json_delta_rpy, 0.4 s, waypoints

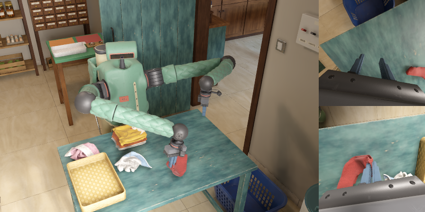R 859 -75 104, 0 -21 -98, 0 -98 21, 5. L 594 324 161, 0 0 -100, 76 -65 0, 44. Base. Camera 1937 -736 1282, -74 40 -54, 48 87 -1

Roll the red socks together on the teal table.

{"right": {"position": {"x": 0.0, "y": -35.9, "z": -23.1}, "rotation": {"roll": -0.6, "pitch": -0.2, "yaw": 0.1}, "grip": 0.06}, "left": {"position": {"x": -0.1, "y": 0.2, "z": 0.0}}, "base": {"forward": 0.1, "left": 0.0, "turn_left": 0.0}}
